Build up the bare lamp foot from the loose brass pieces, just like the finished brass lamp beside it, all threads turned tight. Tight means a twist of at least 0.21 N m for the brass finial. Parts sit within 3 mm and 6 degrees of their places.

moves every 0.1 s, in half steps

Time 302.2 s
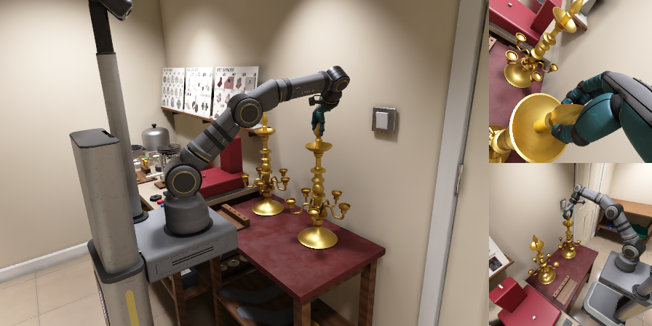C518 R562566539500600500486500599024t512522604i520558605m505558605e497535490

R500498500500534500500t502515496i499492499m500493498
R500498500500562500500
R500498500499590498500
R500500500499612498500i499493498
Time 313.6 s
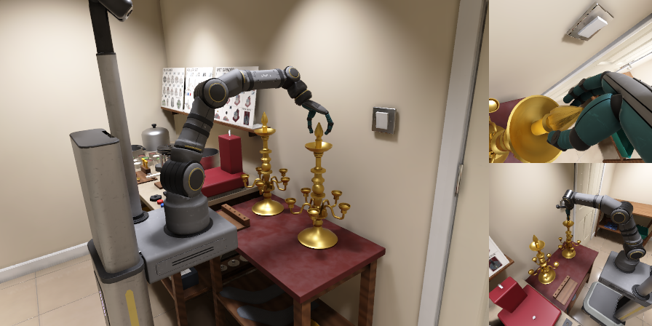C518 R562565539500600500590500456042t513512604i520567605m506566605e472524504

R494430494500462500500t500482500i500517500m499518500
R483428487500452500500t500484499i500514499m499515500
R467438475500444500500
R445462461500438500500i500503499
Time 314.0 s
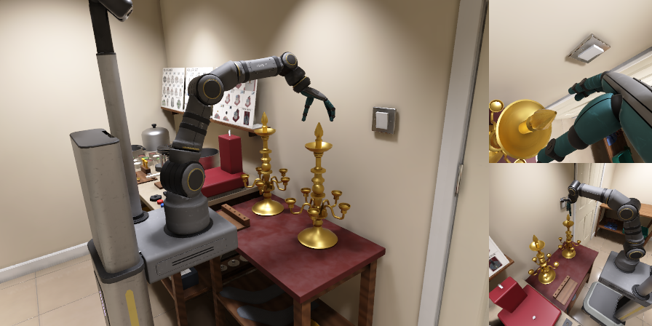C518 R559552537500600500599500484080t513491604i520587605m505588606e468519497

R428486447500436500500
R415504441501436502500
R414510439501438502500i500501500
R415510441499440503500
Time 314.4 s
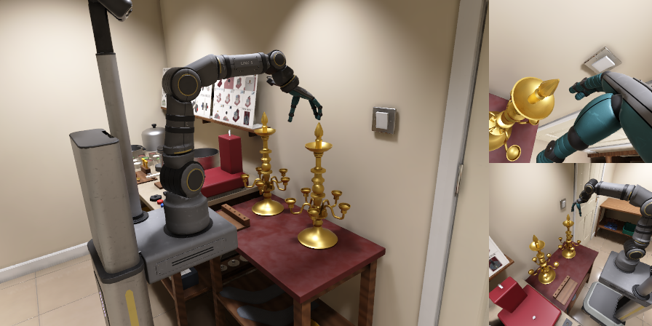C518 R545551528501600500597499524080t513489603i520589604m505589605e454514477

R421508444498442501500
R434506455499452503500
R453506467499464503500
R476504482499480503500
